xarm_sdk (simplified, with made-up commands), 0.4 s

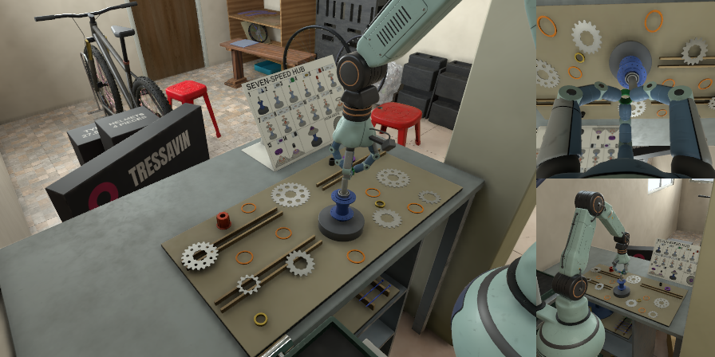R 428 -11 999, 0 0 -100, 52 86 0, 14, tips 0 -15 132, 13 8 132, -13 7 132. Base. Camera -4 570 1490, 65 -50 -58, -63 -77 -4
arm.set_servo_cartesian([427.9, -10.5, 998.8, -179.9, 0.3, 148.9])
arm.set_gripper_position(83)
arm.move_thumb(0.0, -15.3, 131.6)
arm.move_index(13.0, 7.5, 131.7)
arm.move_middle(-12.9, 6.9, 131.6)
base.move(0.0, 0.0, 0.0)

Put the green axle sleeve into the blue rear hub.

arm.set_servo_cartesian([430.1, 1.4, 997.1, -180.3, 0.0, 148.9])
arm.set_gripper_position(0)
arm.move_thumb(0.0, -9.2, 127.9)
arm.move_index(4.4, 1.1, 125.7)
arm.move_middle(-3.8, 2.4, 125.3)
